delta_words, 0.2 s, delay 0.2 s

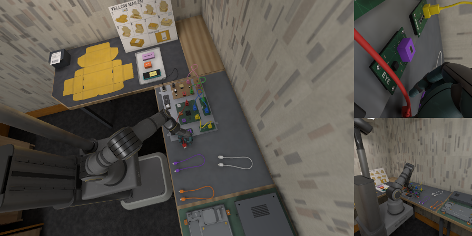R -59 889 225, -3 83 -55, 100 0 -5, 22, tips 13 15 104, 13 64 105, 5 37 62. Base. Camera 903, -11 91 39, 99 12 0

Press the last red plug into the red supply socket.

R up 22 away 3 close 1t500500500i500500500m500500500 B500500500
